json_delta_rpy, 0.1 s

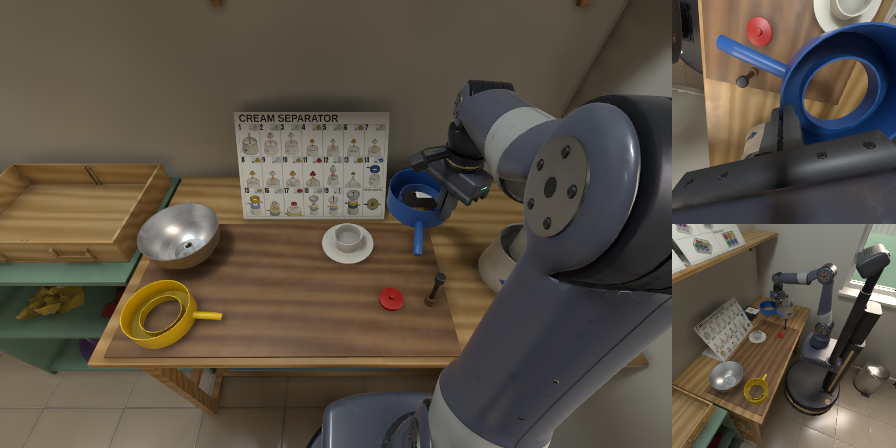R 456 -62 233, 0 1 -100, 87 49 0, 3. Base. Head 0 48. Camera 20 154 680, 67 0 -74, 0 -100 0

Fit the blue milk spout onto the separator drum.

{"arm": {"position": {"x": -4.7, "y": -14.9, "z": 6.6}, "rotation": {"roll": 0.2, "pitch": 0.1, "yaw": -4.0}, "grip": 0.00}}
